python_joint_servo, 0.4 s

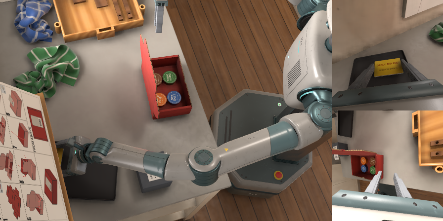R joints 96 39 -89 87 -64 78 -143, 651 -132 137, -9 46 -88, 16 -87 -47, 44. L joints 90 34 -110 46 -92 32 -158, 959 434 23, 71 2 -70, 3 -100 0, 99. Torso joints 582. Base. Camera 672 849 1616, -6 -39 -92, -99 -11 11
right.servo_j([1.673, 0.677, -1.546, 1.523, -1.109, 1.358, -2.500])
right.gripper.move(0.044)
left.servo_j([1.571, 0.592, -1.927, 0.799, -1.600, 0.553, -2.751])
left.gripper.move(0.099)
torso.move(0.582)
base.move(0.000, 0.000, 0.000)

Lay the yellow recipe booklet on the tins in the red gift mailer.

left.servo_j([1.603, 0.603, -1.927, 0.824, -1.601, 0.582, -2.745])
left.gripper.move(0.086)
